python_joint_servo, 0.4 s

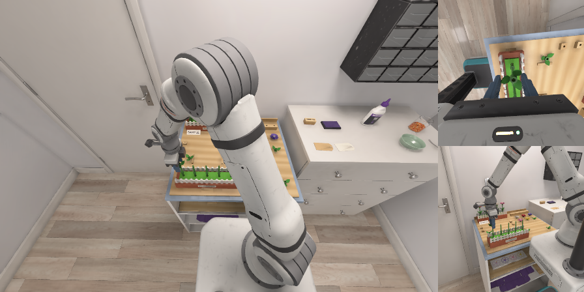R joints -47 29 115 -2 37 -42, 387 346 173, 1 -2 -100, 100 1 1, 44. Torso joints 587. Base. Head 2 51. Camera 0 153 793, 63 2 -78, 3 -100 0
arm.servo_j([-0.825, 0.500, 2.000, -0.038, 0.647, -0.726])
arm.gripper.move(0.044)
torso.move(0.587)
base.move(0.000, 0.000, 0.000)
head.move(0.031, 0.890)

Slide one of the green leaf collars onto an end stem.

arm.servo_j([-0.824, 0.563, 2.008, -0.042, 0.576, -0.722])
arm.gripper.move(0.041)
head.move(0.029, 0.888)
